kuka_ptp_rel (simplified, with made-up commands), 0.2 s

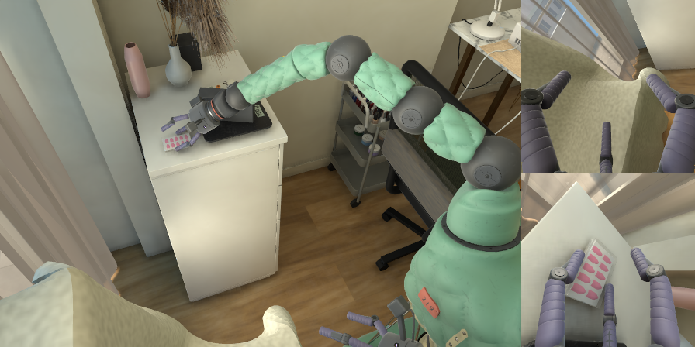R joints 52 57 -13 72 -97 -24 153, 631 -734 31, 81 -19 -55, 53 -13 84, 69. L joints 0 -8 51 113 117 37 0, 478 3 149, 58 -71 -40, -81 -55 -18, 102. Torso joints 271. Camera 681 207 896, -21 -62 -75, -94 34 -1

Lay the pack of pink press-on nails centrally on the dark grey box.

R: PTP_REL {A1 0.00, A2 0.00, A3 0.00, A4 0.00, A5 0.06, A6 -0.01, A7 -0.06}
R: GRIP(65.0)
